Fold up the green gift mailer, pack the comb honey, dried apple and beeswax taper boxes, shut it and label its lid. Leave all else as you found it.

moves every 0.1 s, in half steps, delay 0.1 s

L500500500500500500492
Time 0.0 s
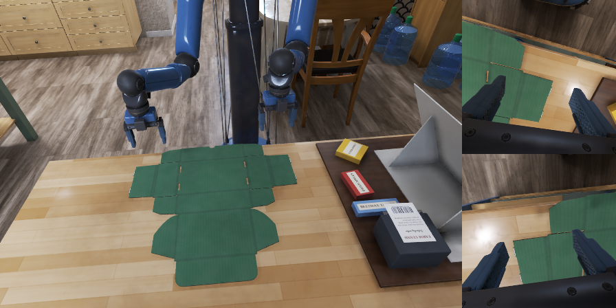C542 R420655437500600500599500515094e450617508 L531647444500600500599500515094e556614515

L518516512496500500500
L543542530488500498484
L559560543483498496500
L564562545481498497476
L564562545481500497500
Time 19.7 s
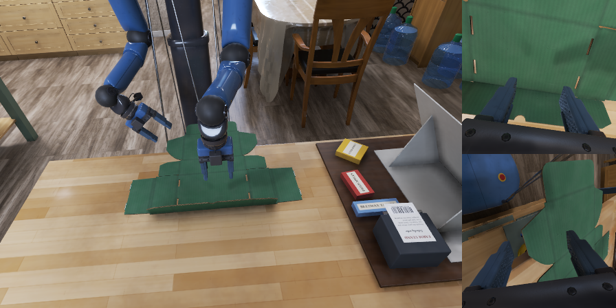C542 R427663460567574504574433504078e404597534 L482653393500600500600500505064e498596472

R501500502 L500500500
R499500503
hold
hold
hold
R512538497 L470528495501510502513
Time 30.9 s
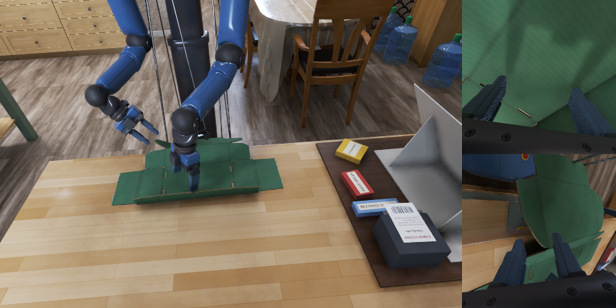C542 R420663453562579499571444543047e404600527 L453670405487599495567505426092e493599481

R525550520489508494500 L496500484510436492500
R523542514489510494500 L497502486510436492500
R523536510488510492460 L497504486509438490500
R518520508491506495460 L497514488508450493500
R509502505497502499460 L499524492505466496500
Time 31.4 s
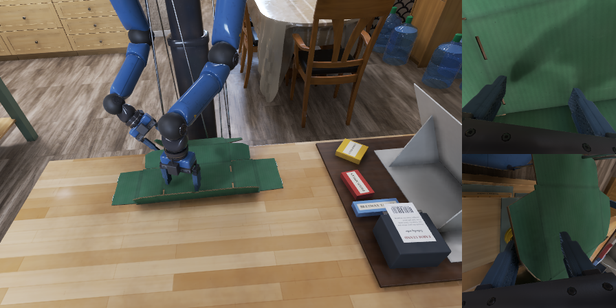C542 R428675457567573486571444543060e405597535 L452671401498600499597502476092e488595473

R504494505 L500530496503482497500
R503496503500500500460 L500530500
R505498502500500500461 L501524502
R504498500
hold
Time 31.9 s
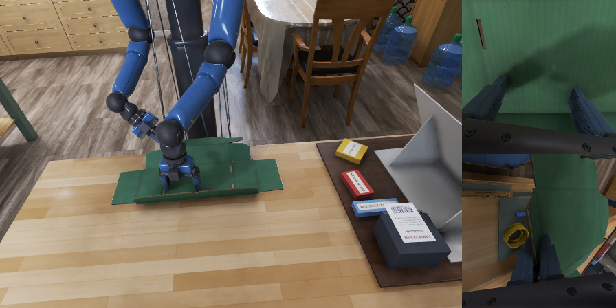C542 R429674459566573485571445544008e404596537 L452674400500600500599500488091e485592467

R500496494503498501500
R501476487514498503500
R502454478528500504500
R501446470535500505500
R503448464539498506500
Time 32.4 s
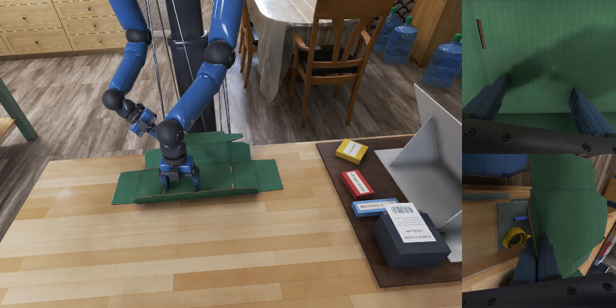C542 R430667457566575495572440535007e402597535 L452674400500600500599500488091e485593468

R502452458541498505500
R504456453541498505500
R504464446539498506500
R504470442536498505500
R505480438536498503500
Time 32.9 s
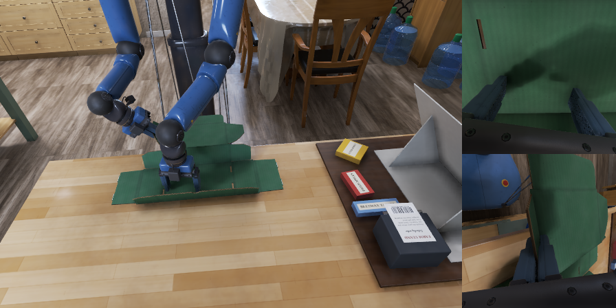C542 R430655446564574523573433512007e398603514 L452674400500600500599500488091e485593468

R506490435532498504500
R508502434530498505500
R506512435529500503500
R505526439527500502500
R507534448520500502500
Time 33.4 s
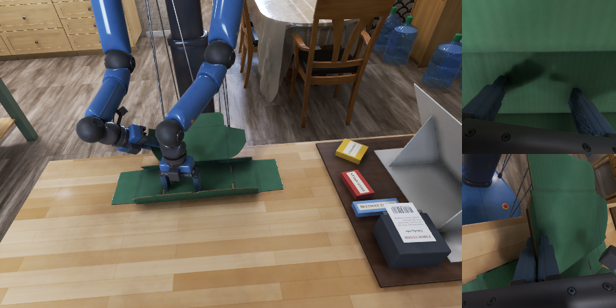C542 R431653432562565544575434493007e397602484 L452674400500600500599500488091e485593468

R504526468510500503500
R504516483500500504500
R502498506488500503500
R500482526478500500500
R497476545476500499500
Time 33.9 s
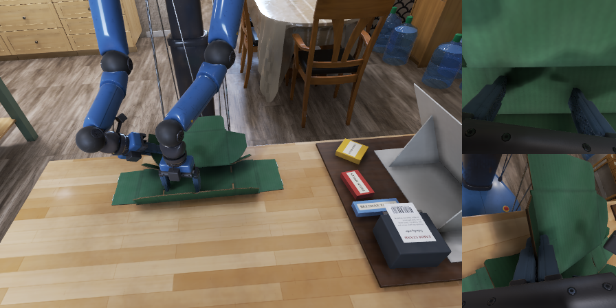C542 R432655428561564546575434491007e397600477 L452674400500600500599500488091e485593467

R496480554476500499500
R495494556477500496500
R497506555477500496500
R496516554477500496500
R496522549478498498519
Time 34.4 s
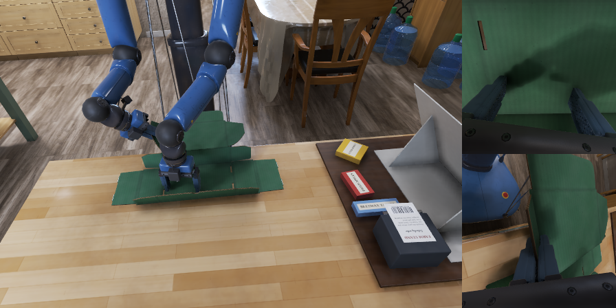C542 R430653444563572529574433506007e397604504 L452674400500600500599500488091e485593467

R498516531
hold
R500502496500500500500
hold
hold
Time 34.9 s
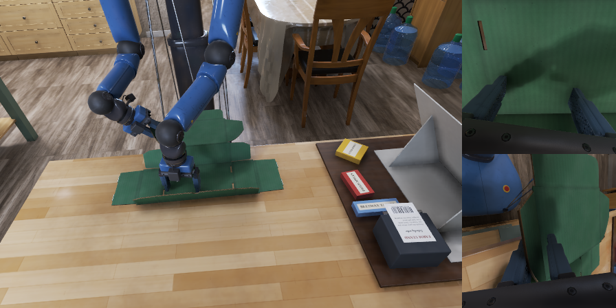C542 R430655450563574523574433512026e398603515 L452674400500600500599500488091e485593468

R497498493 L502520504
R481478469497500499500 L502500504
R464460443494500500496 L502482506501506502500
R457464442490504506500 L502478506494538507500
R454484456488508513489 L505490513489572511500
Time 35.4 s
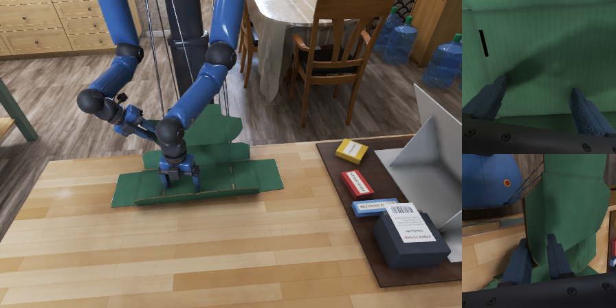C542 R424650442563575520574434514025e398603510 L452672400499600500598501482092e486594469

R456512477489512522500 L506498521486586512500
R460536493490516528485 L505500524486588514500
R467556503491516530500 L506502519486588514500
R474562504493512525500 L505502517488588513500
R486540502495508515500 L506502519487588512500
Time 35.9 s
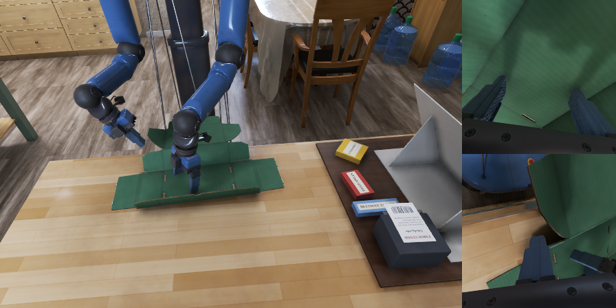C542 R414656438548587507587452510000e399603512 L453672405485599494561505421092e493599480

L505504517487582512500
R500502500 L502520514492552507500
L500532504
L498524501
hold
